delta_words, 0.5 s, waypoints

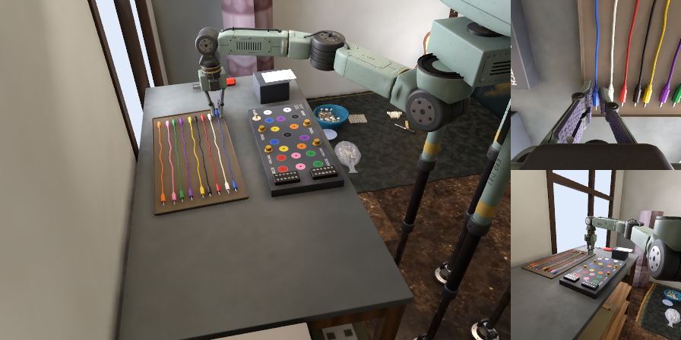R -168 695 1188, 0 100 0, -98 0 -21, 11. Base. Camera 728, -3 63 78, 100 5 0

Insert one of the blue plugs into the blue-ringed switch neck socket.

R up 22 near 1 tipaway 0 close 1 B500500500
